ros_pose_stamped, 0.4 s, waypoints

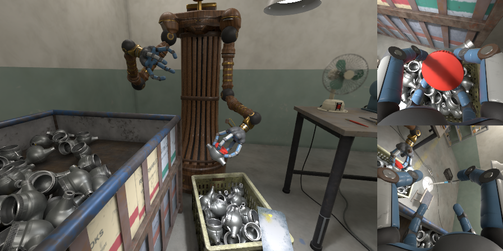R 637 -86 1094, 21 89 -40, 94 -7 34, 106, tips 0 -63 179, 63 0 179, 0 63 179, -63 0 179. L 608 219 615, 35 -68 -65, -56 -71 43, 79, tips 0 53 178, 47 -1 177, -1 -46 177, -57 -3 178. Camera 1604 204 1070, -94 -17 -29, -18 98 0
right_pose: {position: {x: 0.6369, y: -0.0862, z: 1.0940}, orientation: {x: -0.547, y: -0.632, z: -0.487, w: 0.253}}
right_gripper: {position: 0.1059}
right_thumb: {thumb_x: 0.0000, thumb_y: -0.0629, thumb_z: 0.1787}
right_index: {index_x: 0.0626, index_y: 0.0000, index_z: 0.1790}
right_middle: {middle_x: 0.0000, middle_y: 0.0626, middle_z: 0.1790}
right_ring: {ring_x: -0.0626, ring_y: 0.0000, ring_z: 0.1790}
left_pose: {position: {x: 0.6080, y: 0.2187, z: 0.6146}, orientation: {x: 0.881, y: -0.218, z: 0.278, w: 0.314}}
left_gripper: {position: 0.0790}
left_thumb: {thumb_x: 0.0000, thumb_y: 0.0529, thumb_z: 0.1779}
left_index: {index_x: 0.0470, index_y: -0.0014, index_z: 0.1768}
left_middle: {middle_x: -0.0012, middle_y: -0.0457, middle_z: 0.1772}
left_ring: {ring_x: -0.0569, ring_y: -0.0028, ring_z: 0.1784}

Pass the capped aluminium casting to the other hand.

right_pose: {position: {x: 0.6666, y: -0.0625, z: 1.0600}, orientation: {x: -0.489, y: -0.700, z: -0.437, w: 0.282}}
right_gripper: {position: 0.1062}
right_thumb: {thumb_x: 0.0000, thumb_y: -0.0624, thumb_z: 0.1788}
right_index: {index_x: 0.0630, index_y: 0.0000, index_z: 0.1790}
right_middle: {middle_x: 0.0000, middle_y: 0.0630, middle_z: 0.1790}
right_ring: {ring_x: -0.0630, ring_y: 0.0000, ring_z: 0.1790}
left_pose: {position: {x: 0.6407, y: 0.1645, z: 0.7547}, orientation: {x: 0.762, y: -0.262, z: 0.382, w: 0.453}}
left_gripper: {position: 0.0640}
left_thumb: {thumb_x: 0.0000, thumb_y: 0.0290, thumb_z: 0.1697}
left_index: {index_x: 0.0181, index_y: -0.0031, index_z: 0.1649}
left_middle: {middle_x: 0.0019, middle_y: -0.0147, middle_z: 0.1632}
left_ring: {ring_x: -0.0179, ring_y: 0.0061, ring_z: 0.1624}
